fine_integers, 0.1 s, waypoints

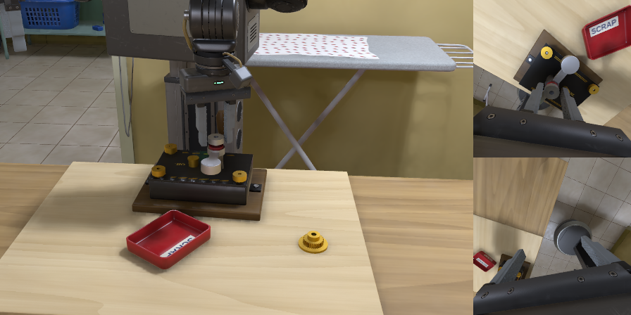R 457 -193 1137, 1 1 -100, -73 -68 -1, 110. L 512 217 1005, -1 0 -100, 52 -85 0, 35. Base. Camera 1326 458 1390, -87 -22 -45, -25 97 1
45705,-19252,113741,-28755,12461,-47,11000,51174,21697,100489,30232,8516,-105,3454,0,0,0

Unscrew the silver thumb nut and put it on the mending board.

45720,-19154,113727,-28820,12404,-35,11000,51189,21766,100447,30918,5530,-113,241,-45,0,2
